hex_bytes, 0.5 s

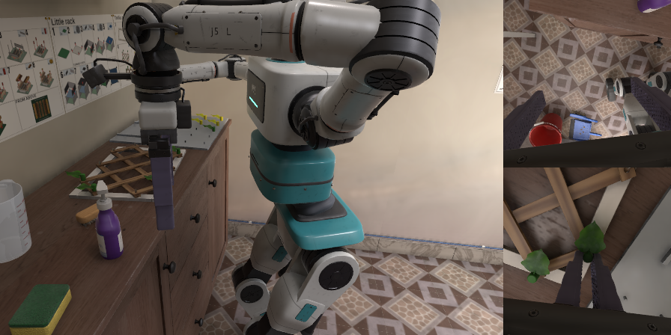R -300 492 1255, 1 100 0, -24 0 97, 13. L -129 291 499, 0 100 0, -20 0 98, 128. Base. Camera 529, 2 42 91, 100 -4 0

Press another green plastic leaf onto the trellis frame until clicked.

8007FF8137F58017FBD1C800800800800800800000800800800
